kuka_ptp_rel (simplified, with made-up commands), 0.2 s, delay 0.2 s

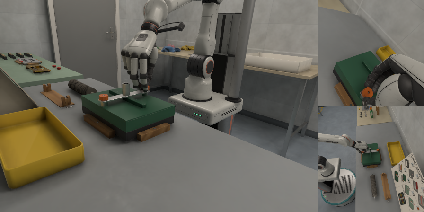R joints -3 -14 125 11 43 -47, 521 93 935, -1 1 -100, 91 41 0, 19, tips 20 45 176, 34 87 178, 8 84 177, -14 60 80, -31 59 72. Torso joints 362. Camera 1016 686 1145, -65 -67 -35, -73 68 4

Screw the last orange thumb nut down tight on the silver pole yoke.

PTP_REL {A1 -3.69, A2 -0.87, A3 0.73, A4 -13.80, A5 -0.44, A6 21.79}
GRIP(4.4)
